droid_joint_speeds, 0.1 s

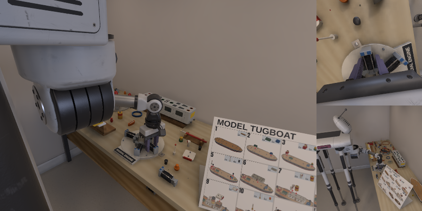R joints -82 73 107 128 113 87 -126, 581 81 26, 1 -1 -100, -98 22 -1, 36. Torso joints 671. Base. Camera 121 -256 501, 75 52 -41, 60 -80 8

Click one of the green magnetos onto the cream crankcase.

[0.00, 0.06, -0.11, 0.06, -0.11, 0.06, -0.03, 0.62, 0.000, 0.000, 0.000, 0.00]
